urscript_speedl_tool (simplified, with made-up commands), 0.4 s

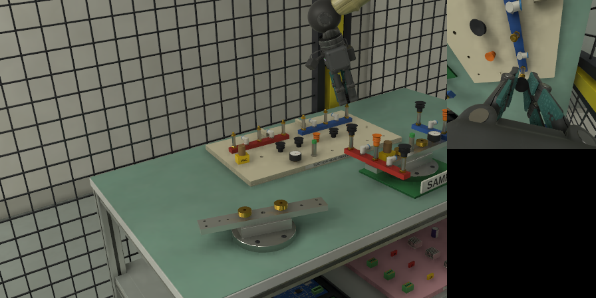R 309 478 1385, 27 96 1, -2 0 100, 21. Base. Camera 570, -3 41 91, 100 7 0

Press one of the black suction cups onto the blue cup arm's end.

speedl(in_tool([-0.005, -0.003, 0.005, 0.00, 0.00, 0.00]), a=5)
rq_move(255)
set_base([0.000, 0.000, 0.000])
